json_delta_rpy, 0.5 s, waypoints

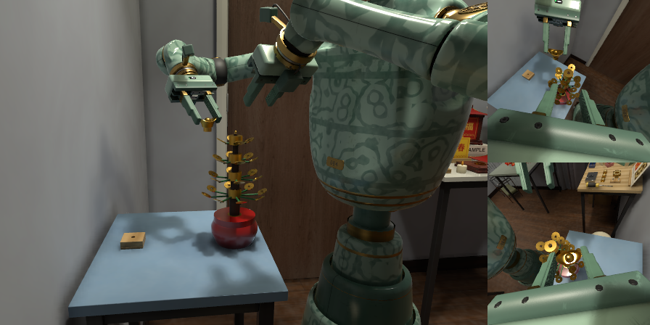R 441 -115 299, -12 75 -65, 99 15 -1, 44. L 387 30 348, 1 -76 -65, -100 -1 -1, 40. Base. Camera 744 632 383, -46 -86 -23, -88 47 2

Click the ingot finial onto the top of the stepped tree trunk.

{"right": {"position": {"x": -10.5, "y": 5.7, "z": 23.6}, "rotation": {"roll": 0.2, "pitch": 0.2, "yaw": 0.5}, "grip": 0.31}, "left": {"position": {"x": 0.0, "y": -0.3, "z": -0.3}, "rotation": {"roll": 0.1, "pitch": 0.3, "yaw": -0.1}}, "base": {"forward": 0.2, "left": -0.2, "turn_left": 0.0}}
